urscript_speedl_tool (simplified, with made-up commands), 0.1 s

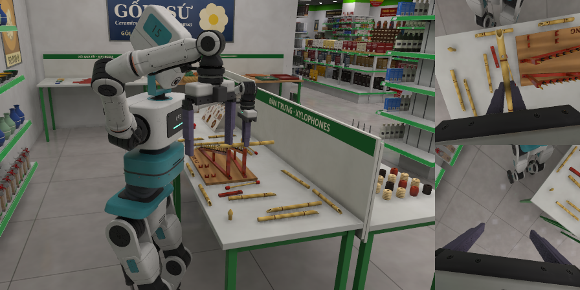R -14 291 878, 0 100 0, 73 0 69, 128. L 143 509 1570, 0 100 -1, -28 1 96, 17. Base. Camera 739, 1 31 95, 100 -2 0

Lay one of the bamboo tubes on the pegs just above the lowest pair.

right: speedl(in_tool([0.000, 0.000, 0.000, 0.00, 0.00, 0.00]), a=5)
right: rq_move(0)
left: speedl(in_tool([-0.055, 0.268, -0.021, 0.00, 0.00, 0.00]), a=5)
left: rq_move(254)
set_base([0.000, 0.000, 0.00])
